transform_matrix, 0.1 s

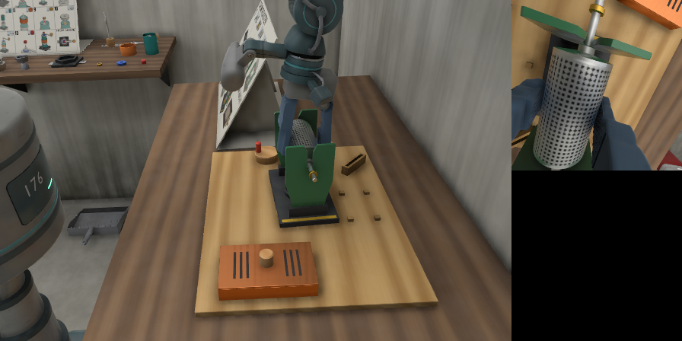R 633 21 970, -17 -2 -99, -98 -7 17, 60. Base. Camera 569 -651 1362, 1 84 -55, 100 -3 -4
matrix: 0.070 -0.983 -0.170 0.633 -0.998 -0.068 -0.018 0.021 0.006 0.171 -0.985 0.970; gripper: 0.060
base: 0.000 0.000 0.000

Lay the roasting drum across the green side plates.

matrix: 0.070 -0.983 -0.169 0.633 -0.998 -0.068 -0.019 0.021 0.007 0.170 -0.985 0.970; gripper: 0.069
